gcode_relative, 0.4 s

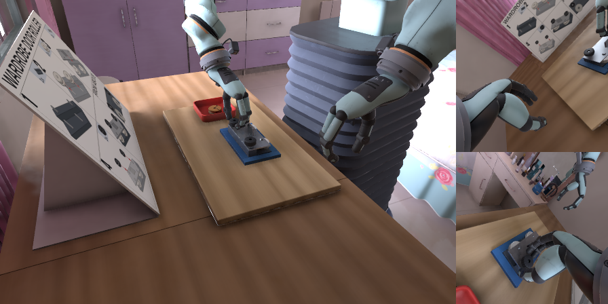R 477 54 58, 0 0 -100, 1 100 0, 30, tips 13 18 104, 21 60 105, 6 61 105. L 473 333 130, 0 0 -100, -98 21 0, 33, tips 13 -16 105, 20 -62 105, 5 -62 105. Base. Camera 838 569 392, -46 -69 -55, -83 56 0

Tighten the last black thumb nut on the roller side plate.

T1 G91 G1 X-0.5 Y0.9 Z0.5 A0.3 B0.0 C0.7 S26.0
T1 M100 (thumb) -0.1 2.9 0.0
T1 M100 (index) -1.0 -2.2 0.0
T1 M100 (middle) 0.0 -3.2 0.0
T2 G91 G1 X-0.1 Y0.4 Z-0.1 A0.0 B0.0 C0.0 S33.4
